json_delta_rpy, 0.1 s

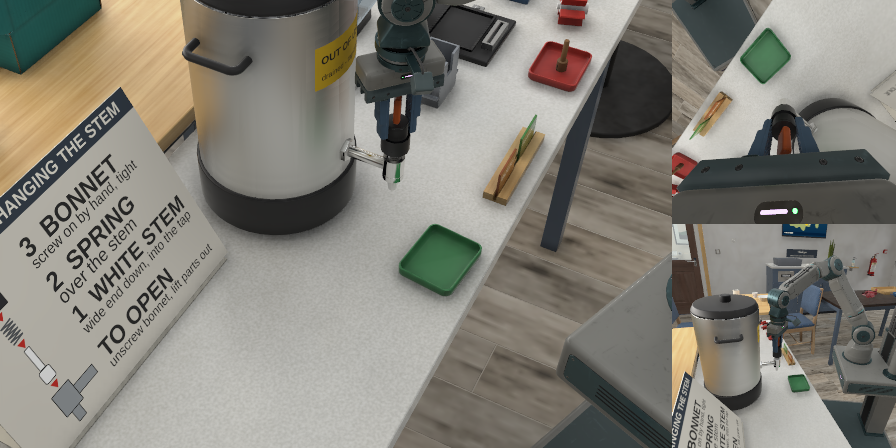R 504 225 204, 0 -1 -100, 36 93 -1, 31. Camera -207 962 1105, 51 -45 -73, -66 -76 1

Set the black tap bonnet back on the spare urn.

{"arm": {"position": {"x": 0.3, "y": -0.1, "z": -3.9}, "rotation": {"roll": 0.3, "pitch": 0.4, "yaw": 1.4}, "grip": 0.00}}
